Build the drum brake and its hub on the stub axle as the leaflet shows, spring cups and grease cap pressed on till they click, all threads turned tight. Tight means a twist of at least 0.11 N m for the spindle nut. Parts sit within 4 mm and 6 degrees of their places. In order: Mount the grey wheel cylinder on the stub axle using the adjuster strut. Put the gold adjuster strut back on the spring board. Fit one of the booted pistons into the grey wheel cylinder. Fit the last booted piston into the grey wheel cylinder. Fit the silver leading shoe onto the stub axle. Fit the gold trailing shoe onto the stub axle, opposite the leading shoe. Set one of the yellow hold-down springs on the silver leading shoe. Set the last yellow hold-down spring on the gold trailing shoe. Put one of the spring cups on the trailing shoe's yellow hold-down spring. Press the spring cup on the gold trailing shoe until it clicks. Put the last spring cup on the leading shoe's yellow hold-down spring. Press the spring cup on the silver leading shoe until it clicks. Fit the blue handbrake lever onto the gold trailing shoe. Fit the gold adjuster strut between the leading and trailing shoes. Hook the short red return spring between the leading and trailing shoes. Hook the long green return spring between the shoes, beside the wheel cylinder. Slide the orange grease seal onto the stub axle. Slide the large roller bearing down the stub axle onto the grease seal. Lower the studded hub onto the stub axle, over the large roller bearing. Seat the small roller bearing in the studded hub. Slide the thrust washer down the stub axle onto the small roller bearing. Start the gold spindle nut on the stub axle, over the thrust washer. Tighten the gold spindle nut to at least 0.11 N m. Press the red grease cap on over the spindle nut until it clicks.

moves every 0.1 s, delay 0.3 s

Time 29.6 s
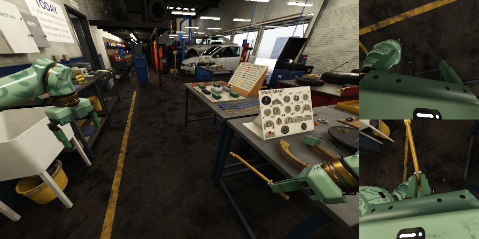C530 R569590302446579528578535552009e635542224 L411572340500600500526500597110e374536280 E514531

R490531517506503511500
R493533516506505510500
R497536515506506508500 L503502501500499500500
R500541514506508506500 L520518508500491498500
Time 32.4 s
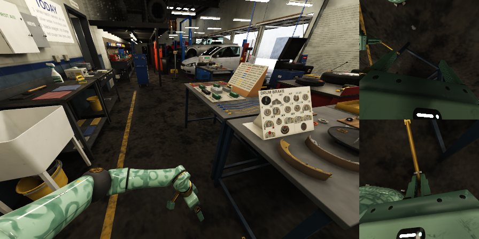C530 R589714266504590543599491509009e613598228 L521667318534594489456526586110e434590304 E514531

R506508473492498497500 L545535471497499495500
R507505480494499498500 L535528476498499497500
R505502487496500499500 L522518485499499498500
R502501494498500499500 L511509493
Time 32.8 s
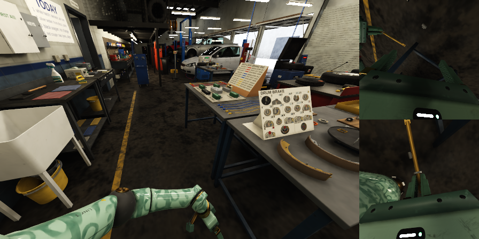C530 R590720251511595528598484514009e610601228 L542683304540590484457534584110e455601294 E514531

hold
R499499500
hold
R500499500
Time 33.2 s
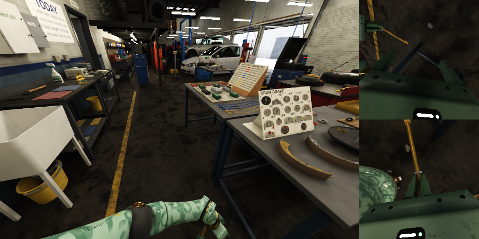C530 R592722246513596523597483515009e610602228 L550690298542589482457537582110e470603285 E514531

R500502500e501502501 L500502499e500503502
R500506499e502507500 L500506499e499507504
R499510499e503512498 L500511500499500500500e498512506
R499514499500500500500e504516497 L500515500e497516507
R500518499e504519497 L500518500e496520508
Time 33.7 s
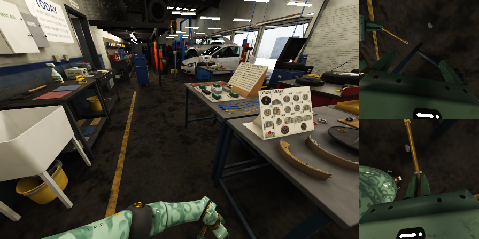C530 R592722246513596523597483515009e610602228 L550690298542589483457536582110e470603285 E514531

R500522499e502523498 L499522500e497523507
R499525499500500500500e500525498 L499526500e500524505
R499523500e501524499 L500524500e500523506
R499521499e502522499 L500522499e498523507
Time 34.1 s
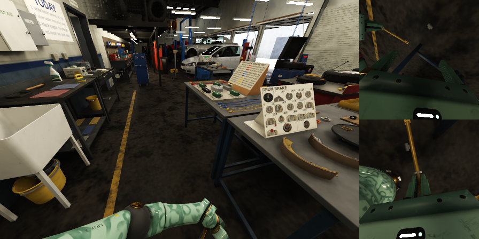C530 R591722243513597522597483515009e610602224 L550690295542589482457537582110e468604284 E514531

R500520499e503521499 L500520500e497522508
R500518500e504520500 L500518499e496522509
R500518500e504520500 L500519499e496523508
R500518500e504520500 L500519500e496522508
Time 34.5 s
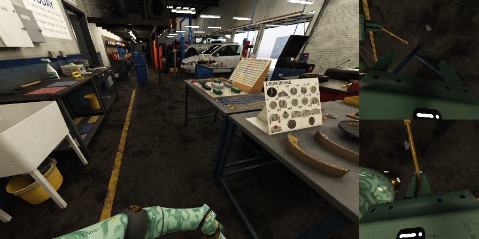C530 R590723238513597522597483515009e609604220 L548692291542589482457537582110e466605283 E514531

R500519499500500500500e503521500 L500520500e497522508
R500519499e503520500 L500520500e497523508
R499518500e504520500 L499519499e496523508
R499519500e502521500 L499519500e497523508
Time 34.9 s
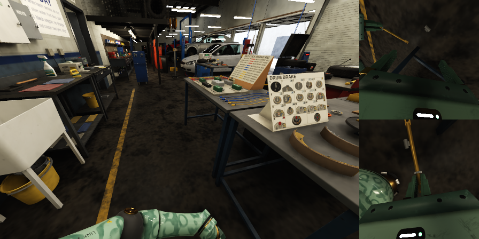C530 R589723233513597522597483515009e609604215 L547692286542589482457537582110e463605282 E514531

R499520499e502521500 L500519500e498523507
R500519499e503520500 L500519499e498523508
R500517500e504519500 L500518500e497522508
R500518500e503520500 L500519500e498523507
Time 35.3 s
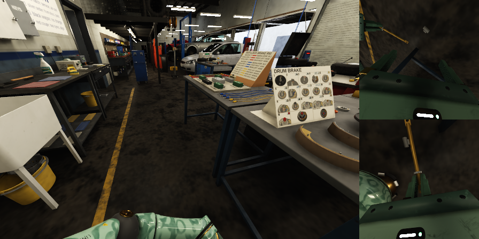C530 R587722228513597522597483515009e608604211 L546691281542589482457537582110e460606280 E514531

R500519500e503520500 L500519500e498523507
R500519500e503520500 L500519499e498523507
R500519500e502520500 L500519499e498523506
R499517500e503519500 L500518500e498523507
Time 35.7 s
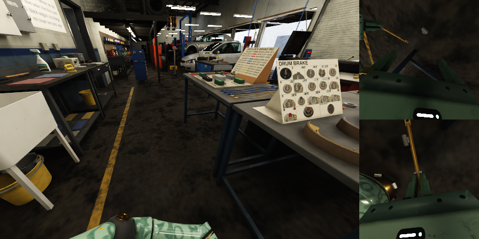C530 R586722223513597522597484515009e608603206 L545691276542589482457537582110e458607279 E514531

R499518500e503520500 L500519500e498524507
R500520500e502521500 L500520500e498524506
R501519500e502520500 L500519500e498524506
R500519500e502520500 L500519500e498524506
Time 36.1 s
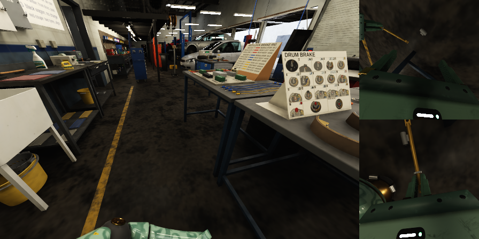C530 R585721218513597522597483515009e608603201 L543690270542589482457537582110e455608276 E514531

R500518501501501500500e502520499 L500518501e498524506
R500518501e502519499 L500518501e498524506
R500516501e504518499 L500516501e497524506
R500512502e505515498 L500511501e496522506
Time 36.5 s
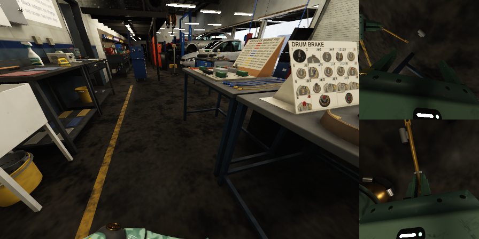C530 R583720212513597522597483515009e607602195 L542689265542589482457537582110e453609273 E514531

R500507501e503509497 L500507500501500500500e498514504
R501503501501500500500e500504496 L500503500e500506501
R500500501 L500500500e500501499
hold
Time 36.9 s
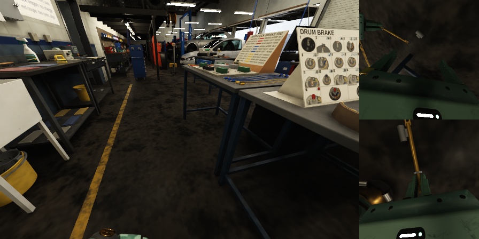C530 R582718207513597522598483515009e607601190 L540686260542589482457537582110e450609271 E514531

hold
hold
hold
hold
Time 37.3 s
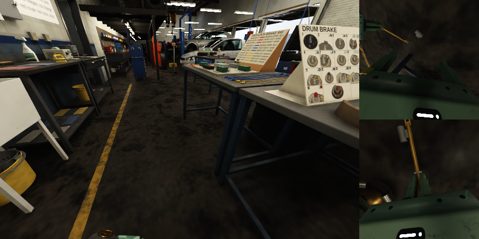C530 R582717207513597523597483515009e607600188 L540685260542589482457537582110e450610270 E514531

R500500500
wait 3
R498509494499499500500
R496518488498499500500
R495521487498499499500
R495521487497500499500
R495521486497500500500 L500500500
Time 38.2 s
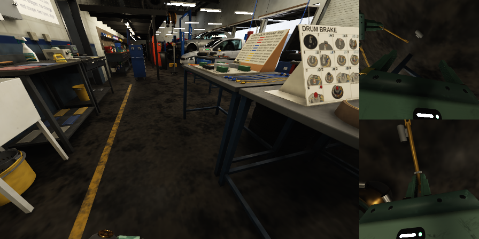C530 R582719206513597522597484515009e606602188 L540685259542589482457537582110e450610270 E514531

R495521486497499500500
R495521486497499499500
R495520487497499499500
R496515491
